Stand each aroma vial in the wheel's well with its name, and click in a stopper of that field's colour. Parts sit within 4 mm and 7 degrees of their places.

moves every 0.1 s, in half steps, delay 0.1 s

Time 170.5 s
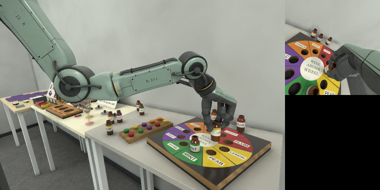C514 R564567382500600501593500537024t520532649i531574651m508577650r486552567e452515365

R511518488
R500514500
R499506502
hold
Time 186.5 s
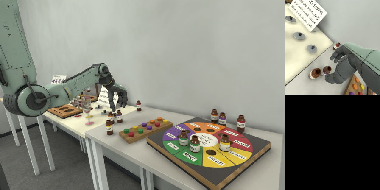C514 R457571474500600500550500587058t519517649i531595650m508595650r487548579e408526369

hold
hold
R499508497t500504500i500497500m500496500
R499520497t500506500i500495500m500495500
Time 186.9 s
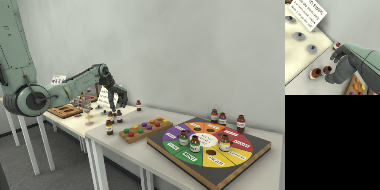C514 R457571474500600500550500587058t520517649i531595650m508595650r487548579e408526369

R498534499m500495500
R499540502t500505500i500495500m500495500
R500536500t500504500i500496500m500495500
R500524500t500504500i500496500m500495500
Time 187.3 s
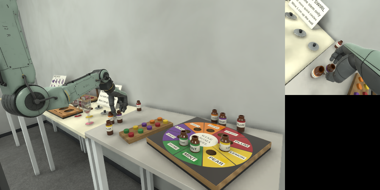C514 R457579474500600500550500587045t520524649i531589650m508588650r487548579e407526368

Rt500505500i500496500m500495500
Rt500505500i500496500m500495500
R500500500t500505500i500496500m500495500
Rt500505500i500496500m500495500
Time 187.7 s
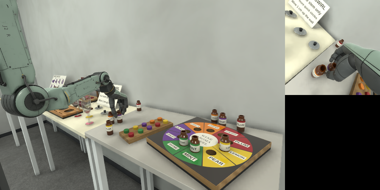C514 R457581474500600500550500587033t520529649i531583650m508581650r487548579e407526368

Rt500505500i500496500m500495500
Rt499500500i500496501m501500500
Ri500496500
Ri500494500m500500499
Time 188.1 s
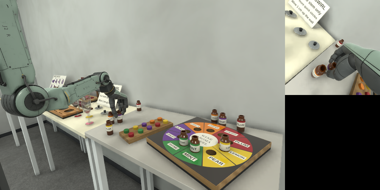C514 R457581474500600500550500587028t519531649i531578650m509579650r487548579e407526368

Ri500493499
Rt501507498i500498499m500497499
Rt502512498i499499499m500496499r500501498
Rt502514497i499497499m500495499r500500496
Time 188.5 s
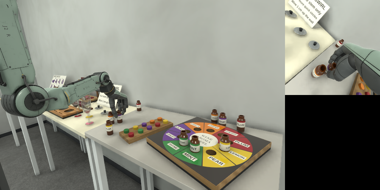C514 R457581474500600500550500587026t519531649i531576650m508578649r487548579e407526368

R500498500t501509498i499496499m500497499
R500488500m500496499r500500497
R504474497t501507499r500500497
R515454490500502500500r500500497
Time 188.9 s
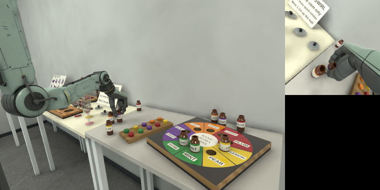C514 R457579474500600500550500587025t520533649i531577650m508578650r487549575e407526368

R531442478500504500500r500501497
R556456462499508502500t501509498i499495499r500501497
R577480449499510502500t501510497m499495498r500501497
R584492444500512500500t501511497i499494498r500501497
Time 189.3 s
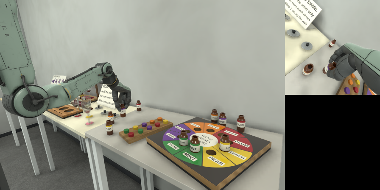C514 R466570467499600500553500585025t520533649i531577650m508578650r487549571e407526368

R585496442498512499500
R585498442498512499500r500501498
R585498442498512499500r500501499
R584496444499512497500
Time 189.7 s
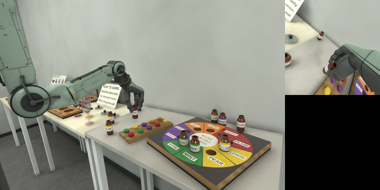C514 R488569453499600500562500579025t520533649i531577650m508578650r486551568e410526369

R584496444499514497500
R585496442498514499500
R585496442498512499500
R584496444498512499500
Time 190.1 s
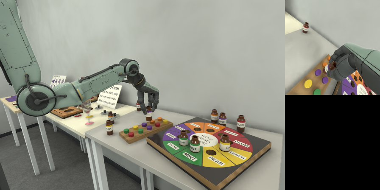C514 R507568440500600500569500572025t520533649i531577650m508578650r486551567e417526371

R583496443498512499500
R583496443500512500500
R584496444499512497500
R584496444499512497500
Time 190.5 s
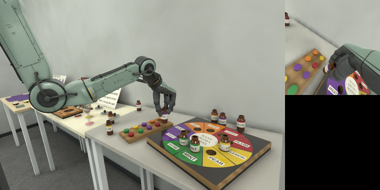C514 R523567429499600500574500567025t520533649i531577650m508578650r486551567e424524373

R583498443498512499500
R575504448498512499500
R563510457498510499500
R537516475
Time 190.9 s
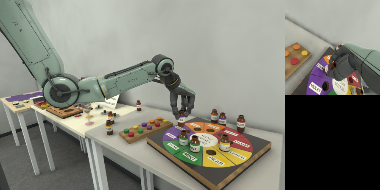C514 R542568416499600500580501559025t520533649i531577650m508578650r486551568e438521373

R514518492499502497500
R500514500t500510498m500495498
R497506501t499507498i499496499m500496498
R499502502
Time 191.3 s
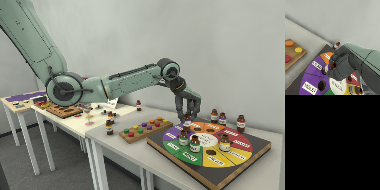C514 R544571415500600500581500559025t519533649i531577650m508578649r486551568e439520373

R500502500
Rt501508499
hold
hold
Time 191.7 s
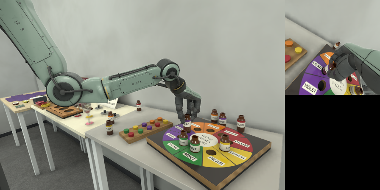C514 R544572415500600500581500559025t519532649i530576650m508578649r486551568e439520373

hold
R499506502
R499514502
R497520501
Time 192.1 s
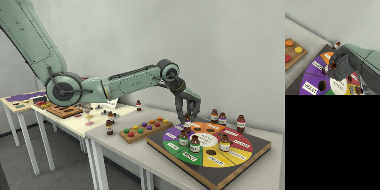C514 R544573415500600500581500559025t519532649i530576650m508578649r486551568e439520373

R497522501
R500522500
R500520500
R500512500
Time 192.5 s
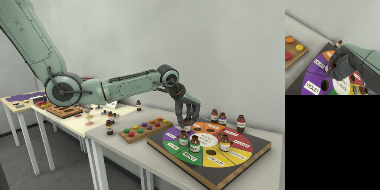C514 R543578415500600500581500559025t519532649i530576650m508578649r486551568e438521373

hold
hold
R500498500
Rt501506499i500497500m500497500
R500500500t500502500i500499500m500499500
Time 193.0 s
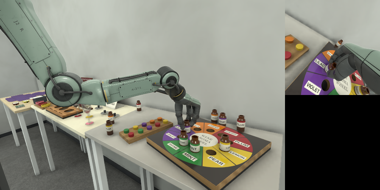C514 R543579415500600500581500559025t519532649i530576650m508578649r486551568e438521373

R500502500t500499500i500500499m500500499
R500502500i500501500m500501500
Rt500499500m500501500
Ri500502500m500501500
